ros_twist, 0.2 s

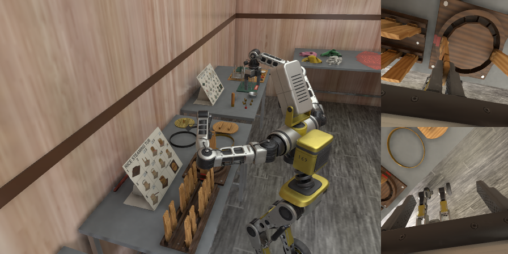R 516 -232 402, 0 0 -100, 0 -100 0, 110. L 410 304 202, 0 0 -100, 51 -86 0, 8. Base. Camera -597 1200 1117, 68 -54 -50, -64 -77 -4

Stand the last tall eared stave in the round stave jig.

right_twist: {linear: {x: 0.000, y: 0.000, z: 0.000}, angular: {x: 0.00, y: 0.00, z: 0.00}}
right_gripper: {position: 0.110}
left_twist: {linear: {x: 0.000, y: 0.000, z: -0.021}, angular: {x: 0.00, y: 0.00, z: 0.00}}
left_gripper: {position: 0.000}
cmd_vel: {linear: {x: 0.000, y: 0.000}, angular: {z: 0.00}}
